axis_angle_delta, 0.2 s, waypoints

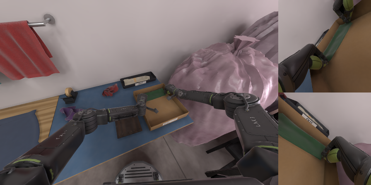R 675 -271 814, 38 8 -92, 86 32 39, 0, tips 9 42 123, 17 47 124, 6 45 62, -10 43 56, -22 42 51. L 595 -64 803, 43 5 -90, -87 27 -40, 0, tips 15 -42 125, 17 -52 126, 6 -44 72, -10 -40 63, -21 -39 57. Base. Head -3 46. Camera 105 -6 1423, 69 -3 -72, -5 -100 0

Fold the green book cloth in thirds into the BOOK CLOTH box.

right position: 0.0 0.0 0.0; thumb: 0.8 2.0 -0.8; index: 0.3 -1.7 -0.8; middle: 0.0 0.0 0.0; ring: 0.0 0.0 0.0; little: 0.0 0.0 0.0
left position: 0.1 0.0 0.0; thumb: 0.2 -2.1 -0.9; index: 0.3 2.1 -1.0; middle: 0.0 0.0 -0.2; ring: 0.0 0.0 -0.2; little: 0.1 0.0 -0.2
base: 0.0 0.0 0.0
head: -0.1 0.0
